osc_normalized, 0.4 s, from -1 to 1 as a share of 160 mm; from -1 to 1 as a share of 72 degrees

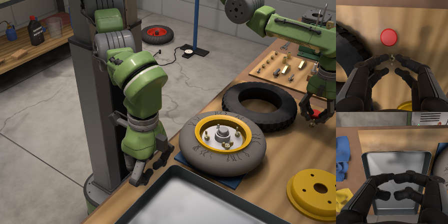R 426 -465 977, 1 0 -100, 1 100 0, 0, tips 0 0 147, 18 11 108, -18 11 108, -18 -11 108. L 639 130 856, 0 0 -100, 100 -1 0, 14, tips 19 15 146, 18 -15 146, -18 -14 146, -18 15 146. Base. Camera 770 -876 1566, -45 65 -61, 82 57 0

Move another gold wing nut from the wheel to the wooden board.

[0.000, 0.002, 0.001, 0.000, 0.000, 0.000, 1.00, 0.000, 0.000, 0.000, 0.000, 0.000, 0.000, 0.000, 0.000, 0.000, 0.000, 0.000, 0.000, -0.083, -0.184, 0.392, -0.004, 0.003, -0.055, 0.78, 0.000, 0.000, 0.000, 0.000, 0.000, 0.000, 0.000, 0.000, 0.000, 0.000, 0.000, 0.000, 0.000, 0.000, 0.000]
